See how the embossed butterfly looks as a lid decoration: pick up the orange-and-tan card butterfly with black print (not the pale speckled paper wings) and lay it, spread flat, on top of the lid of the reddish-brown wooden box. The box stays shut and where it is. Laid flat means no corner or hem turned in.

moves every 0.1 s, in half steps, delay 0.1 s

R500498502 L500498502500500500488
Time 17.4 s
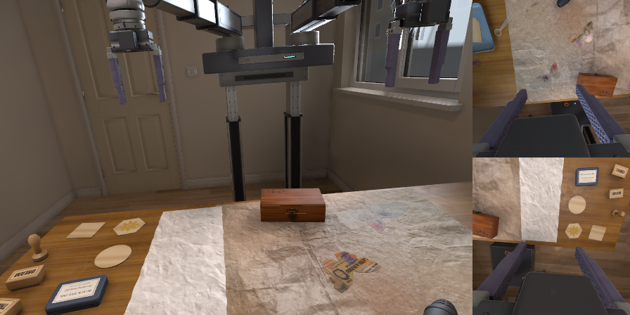C519 R444511398500600500400500496080e451448423 L587511383500600500400500496080e586448408

R502498500494502501500 L489498494500504500500
R506496499484506501500 L470498483500510500500
R509492497473510504500 L452498470500514500500
R509488495465514505500 L441498462500518500500
R507482497461514504500 L435498460500520500500
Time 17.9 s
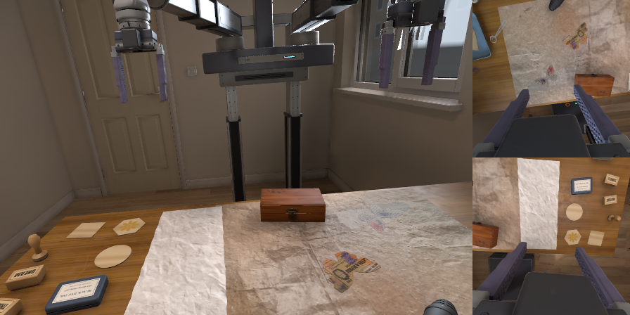C519 R445510398498599487400498501080e453448428 L580511379500600500400500503069e582448405

R504476499461514504500 L435498460500522500500
R502470500463514504500 L433498459500522500500
R502466502463514506500 L433498459498522502500
R501460504461514506500 L433498459498520502500
R501454508461514504500 L435498460500520500500
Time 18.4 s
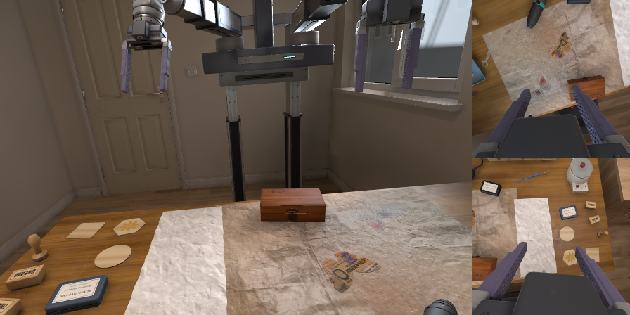C519 R446504397490589455401496515080e459448447 L563511368500600500403500522068e567448394

R498450512461514504500 L433498459500520500500
R496446516463514504500 L433498459500522500500
R497448518465512505500 L441498464500520500500
R498456516473510504500 L454498471500514500500
R498470512483506503500 L472498484500508502500
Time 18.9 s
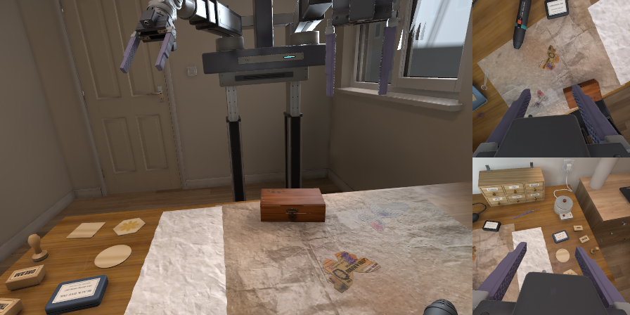C519 R445492400480570431404499527080e464448466 L546511357501600500408500540068e551448383

L489498494
hold
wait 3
R502496502498500500500
L504498503
R501496504
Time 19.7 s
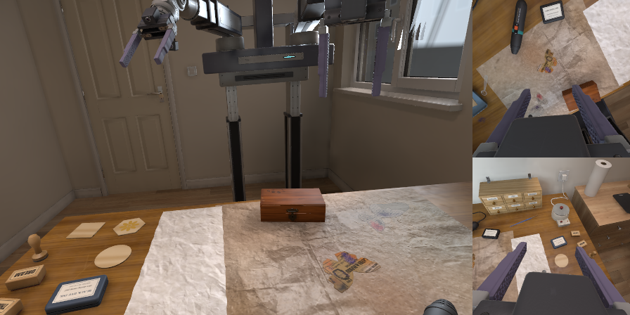C519 R445489401478566428404500529080e466448471 L544511356500600500409500542068e548448381

hold
R502498502
hold
hold
R502502502 L500502502
R502510502e500512500 L500510502e498512502
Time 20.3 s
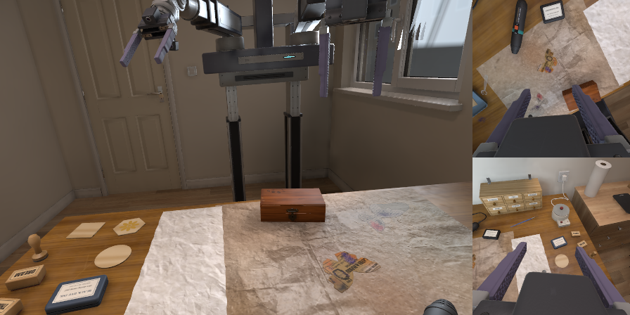C519 R445489401478565428404500529080e466448471 L544511356500600500409500542068e549448381

R500518502e500520500 L502518502e498520502
R500526500e500528498 L502526502e500528502
R500534500e500536498 L502534500e500536502
R502542502e500542498 L500542500e498542500
R502548502e500546498 L502548500e500546502
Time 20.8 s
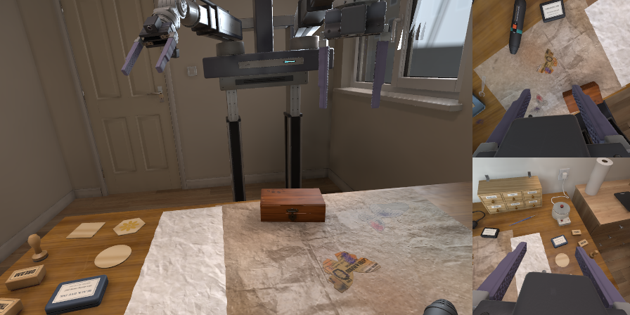C519 R445495401478565428404500529080e466454471 L544517356500600500409500542068e548454381

R502556502e499548494 L502554502e500548502
R502556502e499546494 L502556502e500546502
R500552502e499546496 L500556502e498546502
R500552502e498546498 L500556502e498546502
R500550502e500546498 L500556502e498546502
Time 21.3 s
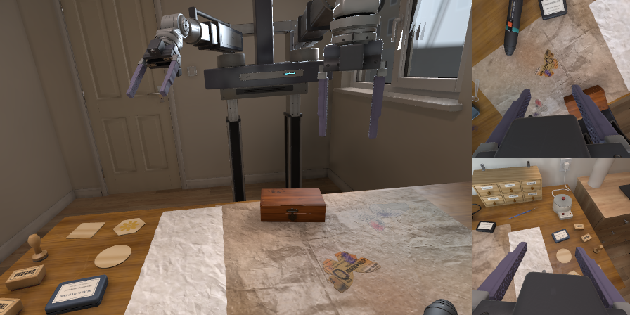C519 R445508401478567429404500529080e466466470 L544529356500600500409500542068e548466381

R502552500e500546498 L502558502e500546502
R502552500e500546498 L502558500e500546502
R502550502e500546498 L502558500e500546500
R502550502e500546500 L502558502e500546502
R500550502e500546498 L502558502e500546502
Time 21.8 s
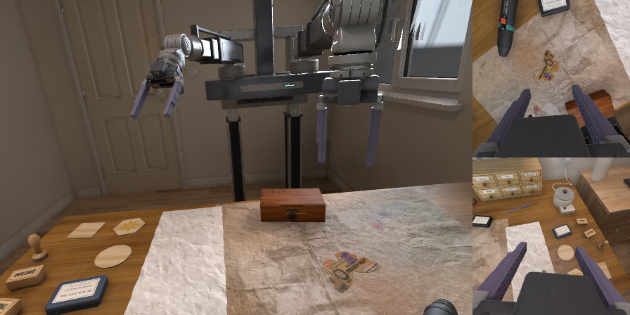C519 R445521401478567429404500529080e466479470 L544542356500600500409500542068e548479381

R500552502e500546498 L500558502e498546502
R500552502e500546498 L500558500e498546500
R502548500e500546500 L500556500e498546502
R502548500e500546500 L502556502e500546502
R502548502e500546500 L502556502e500546502
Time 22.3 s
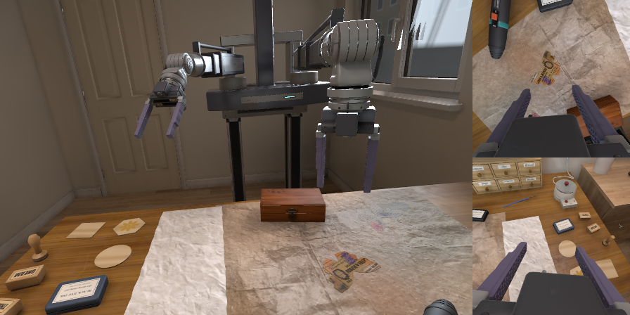C519 R445533401478567429404500529080e466491470 L544554356500600500409500542068e548491381

R502552502e500546498 L502558502e500546502
R500552502e500546498 L500558500e498546500
R500550500e500546498 L500556500e498546500
R500550502e500546498 L500558502e498546502
R502550502e500546498 L502558502e500546502
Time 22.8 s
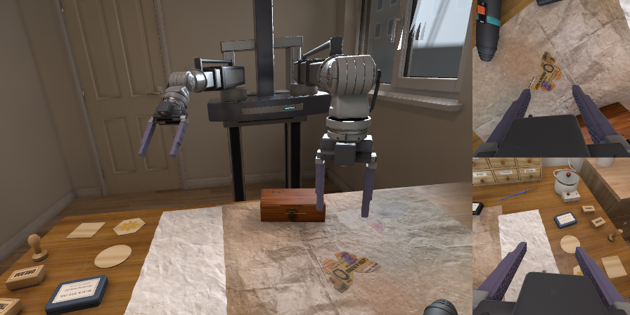C519 R445546401478567429404500529080e466504470 L544567356500600500409500542068e548504381

R502550502e500546498 L502556502e500546502
R502550500e500546498 L502558500e500546500
R500550500e500546498 L500556500e498546500
R500550502e500546498 L500556500e498546502
R500548502e500546500 L500556502e500546502
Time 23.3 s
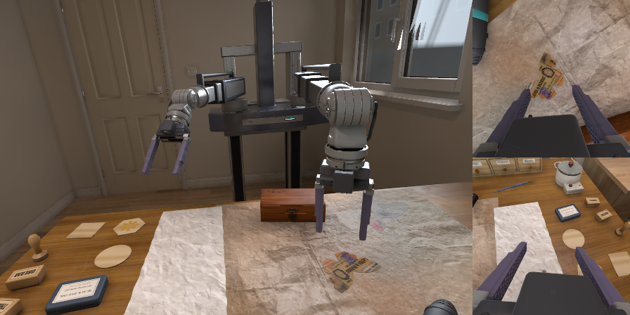C519 R445558401478567429404500529080e466516470 L544579356500600500409500542068e548516381

R502544502e502546502 L502550502e500546502
R502538502e501546504 L502544502e500546502
R502530502e502536502 L502534500e500536502
R500518500e500522500 L500520500e498522502
R500508500e500510498 L500508502e498510502
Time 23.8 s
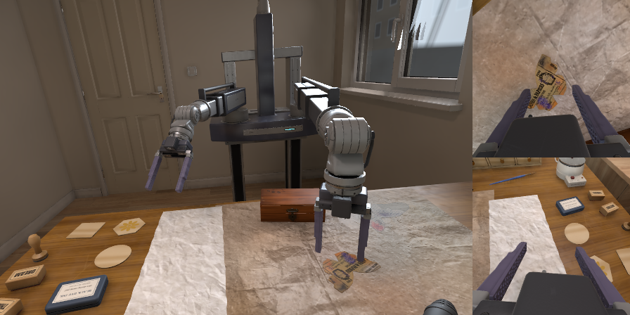C519 R445569402478565428404500529080e466528471 L544591356500600500409500542068e548528381

hold
hold
L502496500
hold
hold
L500496498500502500500
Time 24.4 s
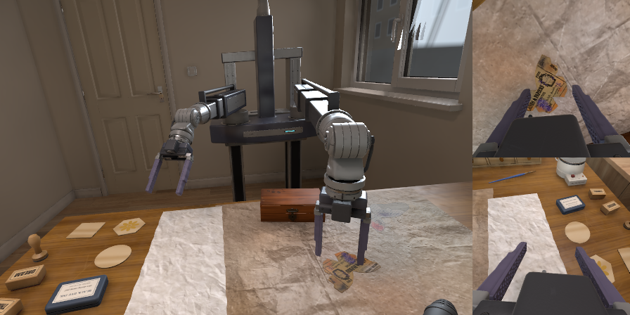C519 R445571401478565428404500529080e466530471 L544592356500600500409500542068e549530381

hold
L500496498
hold
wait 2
R502502502 L500502502
R502516502e500518500 L500514502e498518502
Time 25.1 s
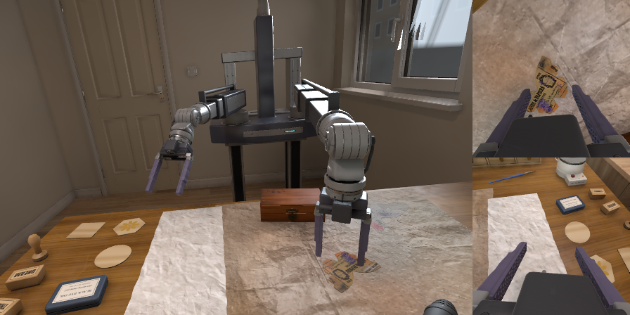C519 R445571401478565428404500529080e466530471 L544592355500600500409500542068e548530380

R502530502e500532500 L500530500e498532502
R500538500e500540498 L500538500e500540502
R500534500e500536498 L502534500e500536502
R500520500e500522498 L502518502e500522502
hold
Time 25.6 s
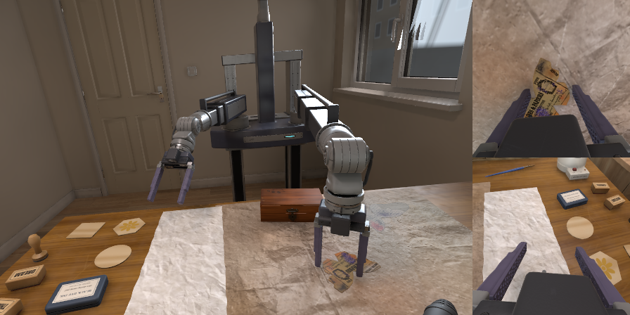C519 R445578401478565428404500529080e466537471 L544600355500600500409500542068e548537380

R500498500
L500500500
R502498502
hold
hold
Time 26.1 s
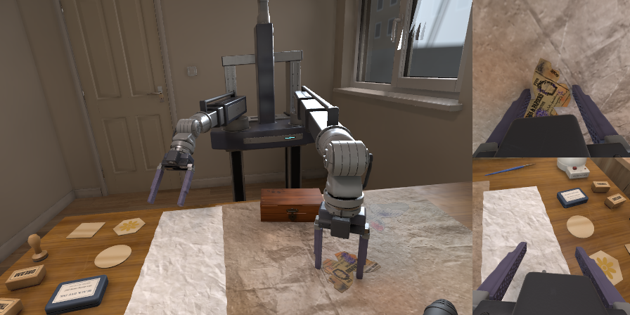C519 R445579402478565427404500529080e466538471 L544600355500600500409500542068e548538380

hold
R500500500
L500500500
R500500500
hold
hold
L500500500500500500490
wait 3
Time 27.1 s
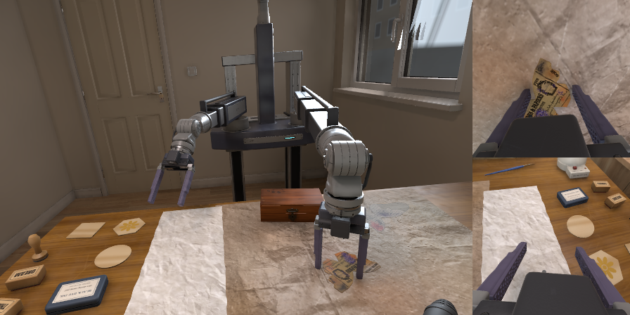C519 R445579402478565428404500529080e466538471 L544600355500600500409500542068e548538380

hold
hold
hold
hold
hold
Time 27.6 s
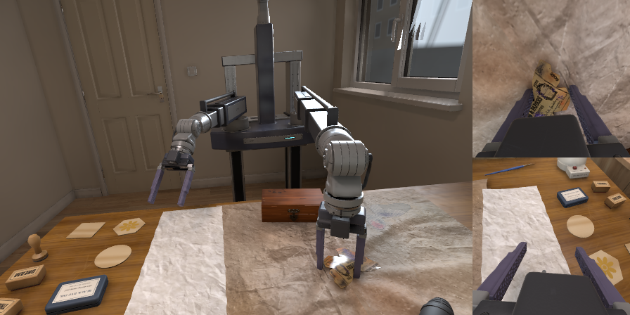C519 R445579402478565428404500529080e466538471 L544600355500600500409500542059e548538380

R502490498e500492500 L502492500e500492500
R500476498e500476500 L502476500e500476500
R500458500e500462500 L502458500e500462500
R500442502e501454504 L500442502e500454500
R502434502e503452509 L500434502e500452500
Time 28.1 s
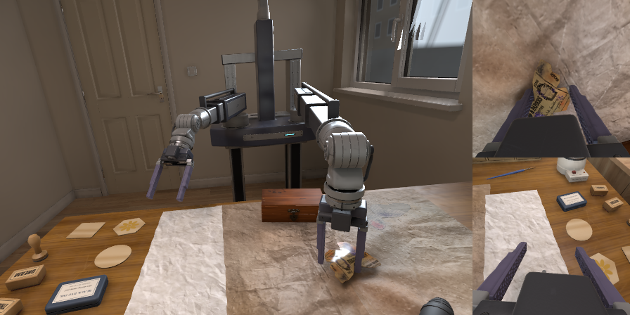C519 R445573401478565427404500529080e466534471 L544595355500600500409500542058e548534380

R502440502e501454506 L500438502e500454500
R502444502e502454502 L500438500e500454500
R500446500e500454500 L500438500e500454498
R500450500e500454498 L500442502e500454500
R500460502e499456494 L502454502e500456500
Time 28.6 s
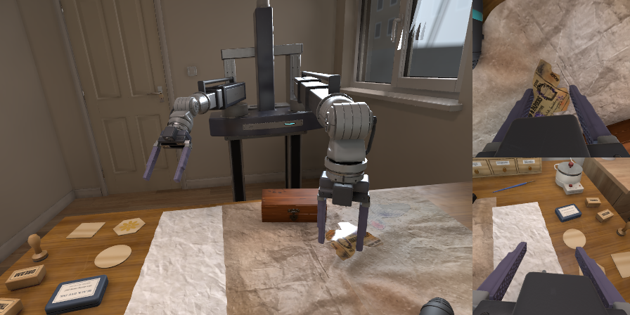C519 R445560401478564427404500529080e466521471 L544583355500600500409500542058e548521380

R502476502e499474496 L502472502e500474500
hold
hold
hold
hold
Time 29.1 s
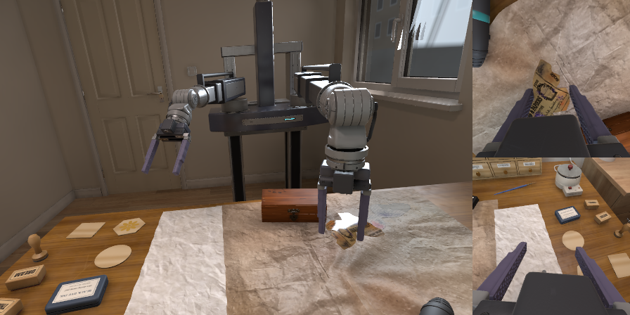C519 R445556401478565428404500529080e466515471 L544578355500600500409500542058e548515380

L491498533500510500500
L482498566500520500500
L473496595500528500500
L471496609500534500500
L470498615500536500500
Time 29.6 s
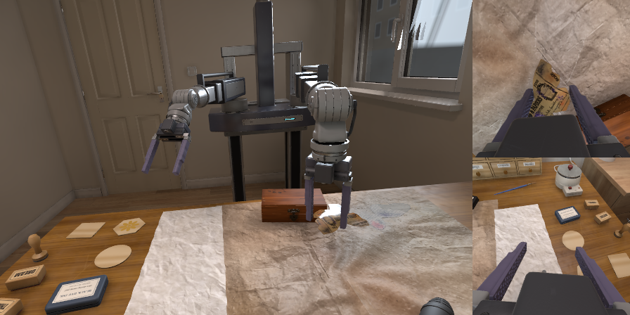C519 R445556401478565427404500529080e466515471 L540578370500600500417500556058e545515391

L468498614500536500500
L468498612500534500500
L468498614500534500500
L468498614502534500500
L469498610502534500500
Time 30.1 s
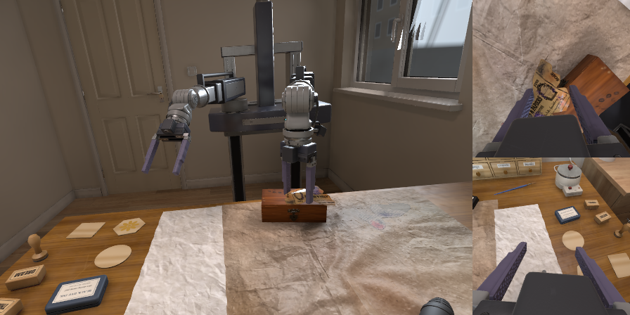C519 R445556401478565427404500529080e466515471 L532578399500600500438501579058e539515421

L475498593500530500500
L481498570500522500500
L490498539
L496498514502504500500
hold
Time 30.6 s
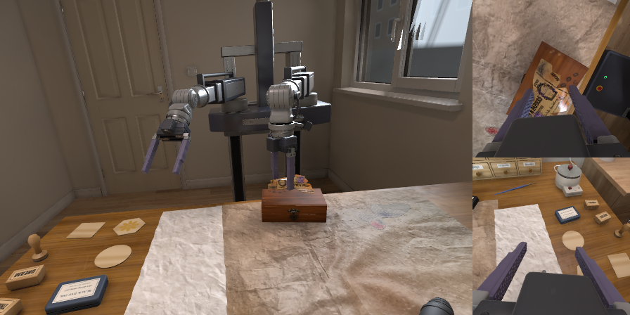C519 R445556401478565427404500529080e466515471 L527578417501600500455500589058e535515441

hold
hold
R500502500 L502502500
R500516500e500518500 L502516500e502518500
R500532500e500534500 L502532500e502534502
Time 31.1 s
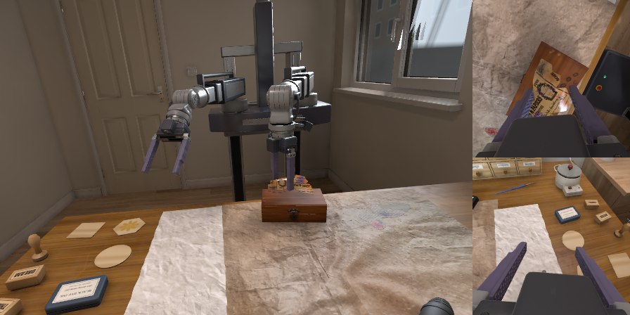C519 R445557401478565428404500529080e466515471 L527579417500600500455500589058e535515441

R502540502e500542500 L500540500e502542502
R502534502e500536500 L500534500e502536502
R502516500e500520500 L500518500e502520502
hold
L502496502
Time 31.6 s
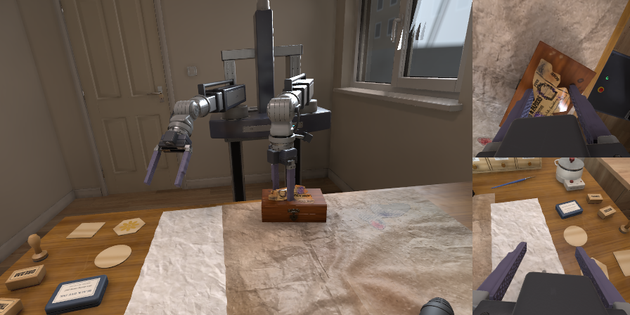C519 R445565401478565427404500529080e466524471 L527586417500600501455500589058e535524440

hold
hold
hold
L500498500500500500521
R500498502
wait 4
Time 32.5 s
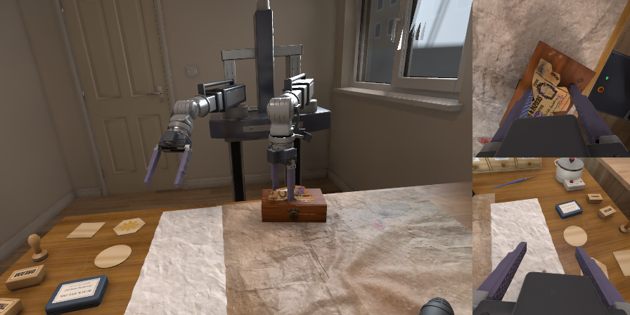C519 R445564401478565427404500529080e466523471 L527586417500600501455500589065e535523441

hold
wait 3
R502496500 L502494500
R502484500e500486498 L502484500e502486502
R502468500e500470500 L502468500e502470502
R500452500e500458502 L500452502e502458502
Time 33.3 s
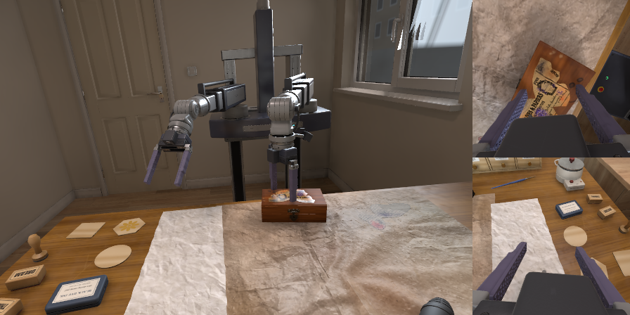C519 R445564401478565428404500529080e466522471 L527585417500600501455500589079e535522441

R500442500e501454504 L500442502e502454502
R500438502e501454506 L500438500e502454502
R502440502e501454506 L502438500e502454502
R502444500e502454502 L502438500e502454502
R502452500e499454496 L502446500e502454502
